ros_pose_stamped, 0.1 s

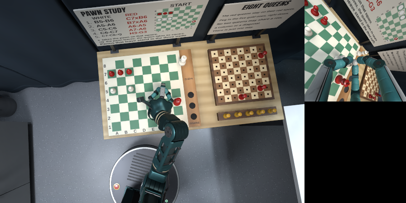R 584 56 162, 80 11 -59, 40 -82 40, 13, tips 0 -15 152, 12 7 151, -13 8 152. Base. Camera 419 56 1015, 12 3 -99, 26 -96 0
pose: {position: {x: 0.5838, y: 0.0557, z: 0.1620}, orientation: {x: 0.844, y: 0.286, z: 0.446, w: 0.088}}
gripper: {position: 0.0129}
thumb: {thumb_x: 0.0000, thumb_y: -0.0154, thumb_z: 0.1521}
index: {index_x: 0.0119, index_y: 0.0069, index_z: 0.1513}
middle: {middle_x: -0.0131, middle_y: 0.0075, middle_z: 0.1519}
base: {forward: 0.0000, left: 0.0000, turn_left: 0.000}

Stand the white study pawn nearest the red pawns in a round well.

pose: {position: {x: 0.5904, y: 0.0052, z: 0.1568}, orientation: {x: 0.838, y: 0.309, z: 0.444, w: 0.076}}
gripper: {position: 0.0000}
thumb: {thumb_x: 0.0000, thumb_y: -0.0134, thumb_z: 0.1512}
index: {index_x: 0.0100, index_y: 0.0061, index_z: 0.1504}
middle: {middle_x: -0.0102, middle_y: 0.0052, middle_z: 0.1505}
